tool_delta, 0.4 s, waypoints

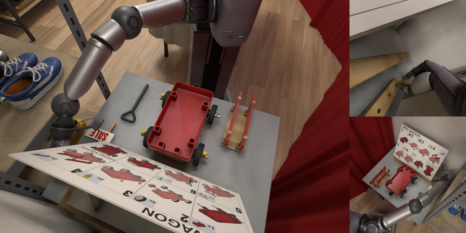R -327 602 170, -16 95 -27, -10 -29 -95, 3, tips 13 28 104, 14 48 106, 6 38 53, -9 36 47. Base. Camera 653, 0 86 51, 100 0 0

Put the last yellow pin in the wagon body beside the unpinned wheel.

R484539373500500500497t501511496i502489496m500500500r500500500 B500500500
